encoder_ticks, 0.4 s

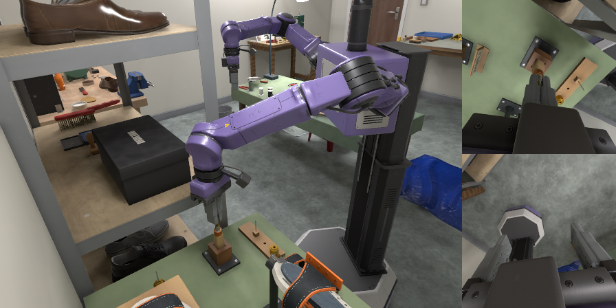R joints 141 60 51 111 80 109 -172, 452 -280 1076, 0 0 -100, 0 -100 0, 94. L joints 127 46 27 73 -31 -81 -12, 571 440 946, 0 0 -100, -66 -75 0, 6. Torso joints 744. Base. Camera 547 1048 1454, -4 -88 -48, -100 8 -6
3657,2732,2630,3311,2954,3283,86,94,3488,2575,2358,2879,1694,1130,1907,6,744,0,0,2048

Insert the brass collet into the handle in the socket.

3657,2731,2630,3311,2954,3282,86,94,3472,2574,2359,2876,1687,1148,1900,18,744,0,0,2048
